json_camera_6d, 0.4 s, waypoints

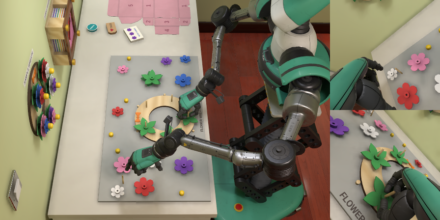R 96 33 1885, -6 67 74, -93 23 -28, 6, tips 17 31 106, 18 60 108, 7 44 71, -10 41 63, -22 39 57. L -76 207 1575, -2 64 77, 100 0 3, 72, tips 15 12 123, 15 -105 124, 6 -44 75, -10 -40 66, -21 -39 60. Base. Camera 1491, 2 -64 -77
{"right": {"position": [0.096, 0.033, 1.885], "rotation": [0.362, 0.709, -0.606, -0.930, 0.233, -0.283], "gripper": 0.006, "thumb": [0.017, 0.031, 0.106], "index": [0.018, 0.060, 0.108], "middle": [0.007, 0.044, 0.071], "ring": [-0.010, 0.041, 0.063], "little": [-0.022, 0.039, 0.057]}, "left": {"position": [-0.076, 0.207, 1.575], "rotation": [-0.022, -0.766, 0.642, 0.999, -0.003, 0.032], "gripper": 0.072, "thumb": [0.015, 0.012, 0.123], "index": [0.015, -0.105, 0.124], "middle": [0.006, -0.044, 0.075], "ring": [-0.010, -0.040, 0.066], "little": [-0.021, -0.039, 0.060]}, "base": [0.000, 0.000, 0.000]}

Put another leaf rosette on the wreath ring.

{"right": {"position": [0.096, 0.027, 1.878], "rotation": [0.362, 0.709, -0.605, -0.930, 0.234, -0.283], "gripper": 0.009, "thumb": [0.017, 0.028, 0.107], "index": [0.018, 0.063, 0.108], "middle": [0.007, 0.043, 0.071], "ring": [-0.010, 0.041, 0.064], "little": [-0.021, 0.040, 0.058]}, "left": {"position": [-0.077, 0.208, 1.575], "rotation": [-0.022, -0.766, 0.643, 0.999, -0.003, 0.032], "gripper": 0.072, "thumb": [0.015, 0.012, 0.123], "index": [0.015, -0.106, 0.124], "middle": [0.006, -0.043, 0.075], "ring": [-0.010, -0.040, 0.066], "little": [-0.021, -0.038, 0.060]}, "base": [0.000, 0.000, 0.000]}
